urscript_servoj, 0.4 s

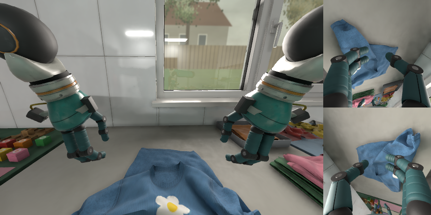R joints 64 67 -57 125 67 -75 -107, 436 -171 921, 31 18 -93, -95 4 -31, 36, tips 0 -27 146, 12 26 147, -12 26 147. L joints 80 67 -75 123 69 -67 -100, 445 158 920, 31 -16 -94, 95 7 30, 36, tips 0 27 146, 12 -26 147, -12 -26 147. Torso joints 481. Base. Head 0 15. Camera 202 0 1085, 97 0 -26, 0 -100 0
servoj([1.1214, 1.1627, -0.9900, 2.1817, 1.1707, -1.3106, -1.8697]) # right
rq_move(181) # right
set_thumb([0.000, -0.027, 0.146]) # right
set_index([0.012, 0.026, 0.147]) # right
set_middle([-0.012, 0.026, 0.147]) # right
servoj([1.3876, 1.1755, -1.3061, 2.1453, 1.2106, -1.1653, -1.7413]) # left
rq_move(182) # left
set_thumb([0.000, 0.027, 0.146]) # left
set_index([0.012, -0.026, 0.147]) # left
set_middle([-0.012, -0.026, 0.147]) # left
set_torso([0.481])
set_base([0.000, 0.000, 0.0000])
set_head([0.0002, 0.2622])

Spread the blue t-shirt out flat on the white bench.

servoj([1.1684, 1.0722, -0.9982, 1.9076, 1.2780, -1.2775, -2.0748]) # right
rq_move(186) # right
set_index([0.012, 0.025, 0.147]) # right
servoj([1.4320, 1.0519, -1.3285, 1.8423, 1.3594, -1.1160, -1.9746]) # left
rq_move(186) # left
set_thumb([0.000, 0.026, 0.146]) # left
set_index([0.012, -0.025, 0.147]) # left
set_middle([-0.012, -0.025, 0.147]) # left
set_torso([0.479])
set_head([0.0025, 0.2622])
